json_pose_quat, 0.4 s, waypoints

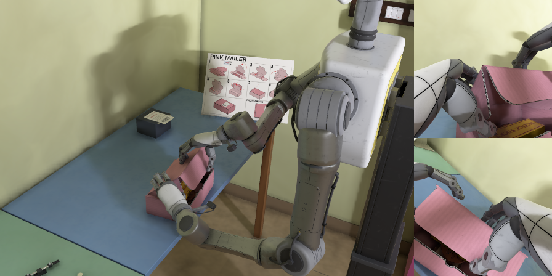R 519 -11 151, 21 5 -98, 95 22 22, 77, tips 11 4 134, 25 97 135, 7 97 135, -11 92 131. L 547 101 115, 47 -75 -47, -74 -4 -67, 82, tips 11 -2 134, 25 -100 135, 7 -100 135, -11 -100 131. Base. Camera -113 1178 1051, 38 -77 -51, -89 -46 3
{"right": {"position": [0.519, -0.011, 0.151], "rotation": [0.070, 0.617, 0.779, 0.085], "gripper": 0.077, "thumb": [0.011, 0.004, 0.134], "index": [0.025, 0.097, 0.135], "middle": [0.007, 0.097, 0.135], "ring": [-0.011, 0.092, 0.131]}, "left": {"position": [0.547, 0.101, 0.115], "rotation": [0.038, 0.506, -0.691, 0.515], "gripper": 0.082, "thumb": [0.011, -0.002, 0.134], "index": [0.025, -0.100, 0.135], "middle": [0.007, -0.100, 0.135], "ring": [-0.011, -0.100, 0.131]}, "base": [0.000, 0.000, 0.000]}

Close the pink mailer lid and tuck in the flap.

{"right": {"position": [0.519, -0.010, 0.158], "rotation": [0.028, 0.620, 0.783, 0.030], "gripper": 0.079, "thumb": [0.011, 0.005, 0.134], "index": [0.025, 0.099, 0.135], "middle": [0.007, 0.098, 0.135], "ring": [-0.011, 0.095, 0.131]}, "left": {"position": [0.547, 0.103, 0.113], "rotation": [0.036, 0.504, -0.692, 0.515], "gripper": 0.086, "thumb": [0.010, 0.002, 0.133], "index": [0.025, -0.099, 0.135]}}
